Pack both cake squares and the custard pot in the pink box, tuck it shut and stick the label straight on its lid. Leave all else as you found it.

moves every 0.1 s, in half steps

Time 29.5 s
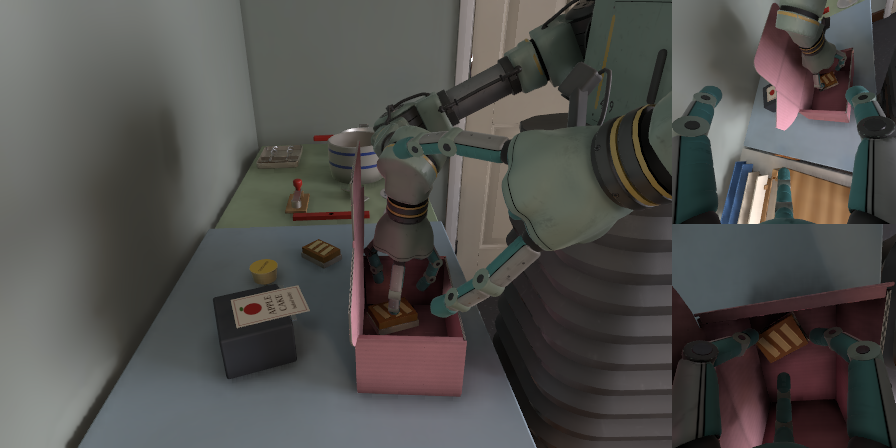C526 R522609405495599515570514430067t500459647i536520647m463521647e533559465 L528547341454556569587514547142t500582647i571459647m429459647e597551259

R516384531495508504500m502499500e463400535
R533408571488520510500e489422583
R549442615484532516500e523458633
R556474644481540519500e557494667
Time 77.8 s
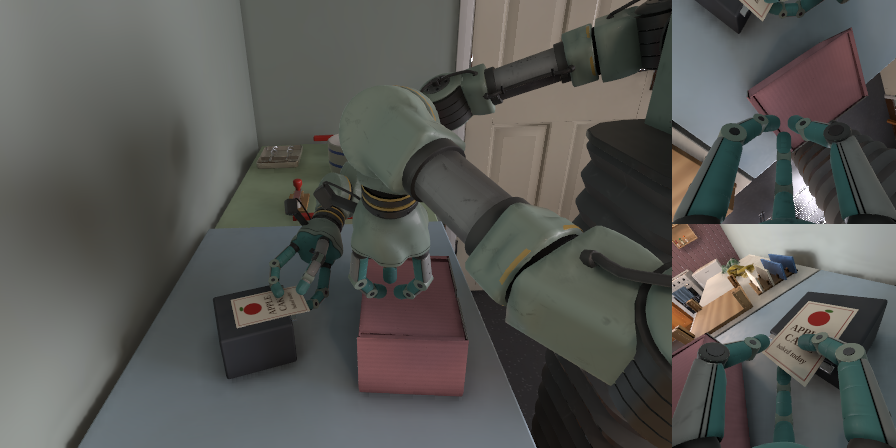C526 R480606400467534412453575547038t500473646i523513646m477513646e556548475 L515583370504594534511466593012t500514647i512493647m488493647e551546294

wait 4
R504496499
hold
hold
Rt500504500i497498500m504498500
hold
Rt500504500i496498500
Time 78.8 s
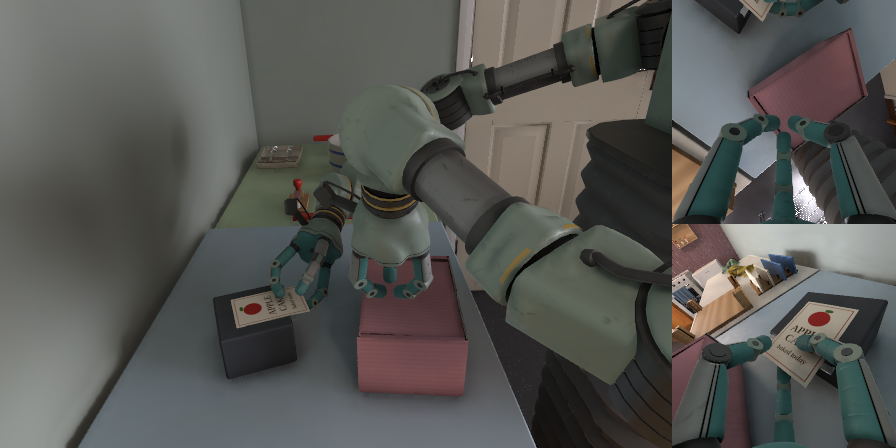C526 R480606400467534412453575547032t500476646i521512646m480512646e556548475 L515583370504594534511466593012t500514647i512493647m488493647e551546294

Rt500504500i496498500m504498500
Rt500504500m504498500
Rt500504500i496498500m504498500
Rt500504500i496498500m504498500
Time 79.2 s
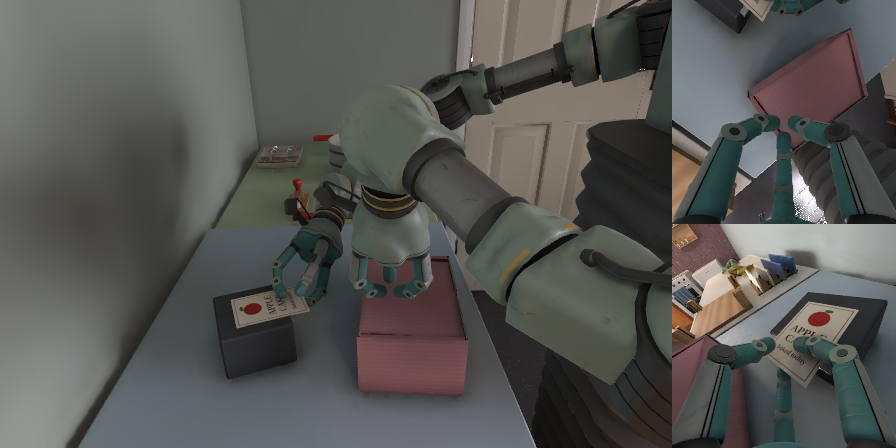C526 R480606400467534412453575547023t500481646i517510646m484509646e556548475 L515583370504594534511466593012t500514647i512493647m488493647e551546294

Rt500504500m504498500
Rt500504500i496498500m504498500
Rt500504500i496498500m504498500
Rt500504500i496498500m504498500
